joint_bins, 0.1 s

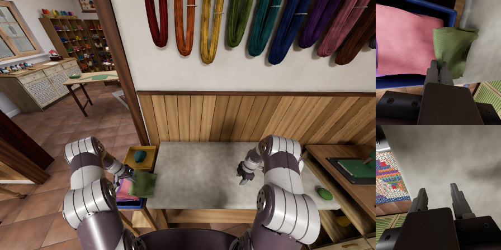R joints 22 28 41 82 7 30 -119, 434 -319 969, -1 6 -100, 100 0 -1, 46. L joints 33 50 17 89 32 36 -60, 444 356 938, 8 -32 -94, 1 -95 33, 7. Torso joints 828. Base. Camera 41 12 1717, 78 0 -63, 0 -100 1

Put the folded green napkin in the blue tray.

128 128 128 128 128 128 128 124 132 132 126 123 125 131 128 14 128 128 128 128
